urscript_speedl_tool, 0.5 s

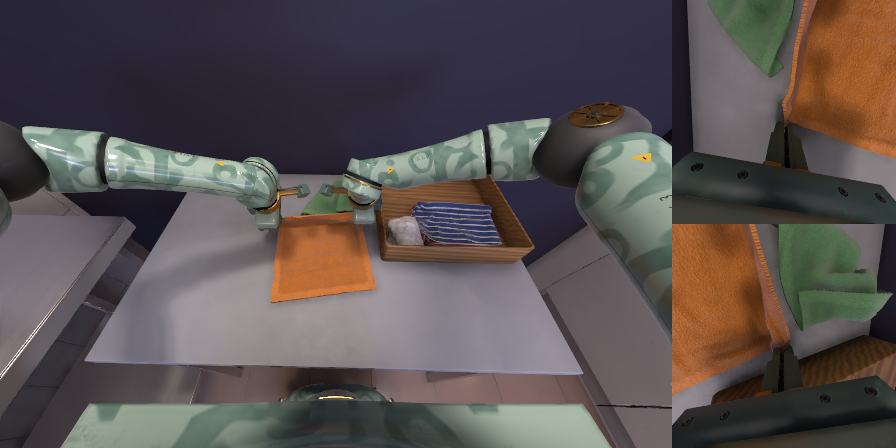R 69 481 406, 6 93 35, -4 -35 94, 3. L -161 477 390, -5 94 35, 4 35 -94, 2. Base. Head 0 52. Camera 1338, 0 79 62, 100 0 0

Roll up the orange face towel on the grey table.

speedl(in_tool([0.007, -0.026, 0.018, -0.44, -0.05, 0.01]), a=5) # right
rq_move(253) # right
speedl(in_tool([-0.003, 0.043, 0.013, 0.44, 0.04, -0.03]), a=5) # left
rq_move(255) # left
set_base([0.000, 0.000, 0.000])
set_head([0.00, 0.00])
